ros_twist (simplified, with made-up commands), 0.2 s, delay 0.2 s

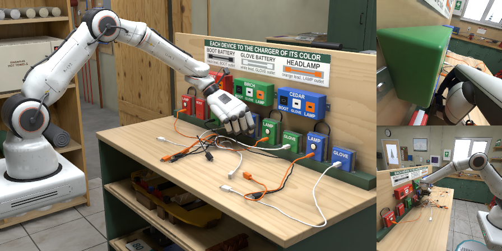R 792 -158 47, 38 -6 -92, -7 -100 3, 0, tips 24 54 155, 26 78 157, 9 64 89, -14 61 79, -31 60 72. Base. Camera -275 -1300 570, 55 78 -30, 81 -58 -2

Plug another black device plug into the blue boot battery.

twist: {linear: {x: 0.000, y: 0.000, z: 0.000}, angular: {x: 0.00, y: 0.00, z: 0.00}}
gripper: {position: 0.000}
thumb: {thumb_x: 0.000, thumb_y: 0.000, thumb_z: 0.000}
index: {index_x: 0.000, index_y: 0.000, index_z: 0.000}
middle: {middle_x: 0.000, middle_y: 0.000, middle_z: 0.000}
ring: {ring_x: 0.000, ring_y: 0.000, ring_z: 0.000}
little: {little_x: 0.000, little_y: 0.000, little_z: 0.000}
cmd_vel: {linear: {x: 0.000, y: 0.000}, angular: {z: 0.00}}
